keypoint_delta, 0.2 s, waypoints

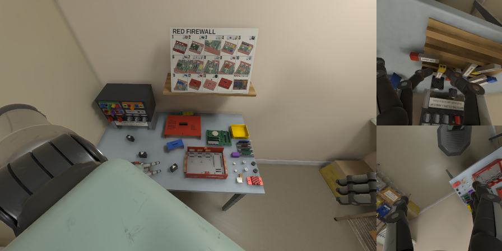R 410 327 46, 0 100 0, -83 0 56, 126, tips 0 -75 145, 23 74 147, 0 74 147, -23 74 147. L -268 758 311, -4 87 50, -99 5 -16, 25, tips 0 22 145, 23 -102 129, 0 -21 147, -23 -102 129. Base. Camera 1656, 0 76 64, 100 0 0

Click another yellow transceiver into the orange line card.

R500500500 L500505496t500500500i500500500m500500500r500499499 B500500500
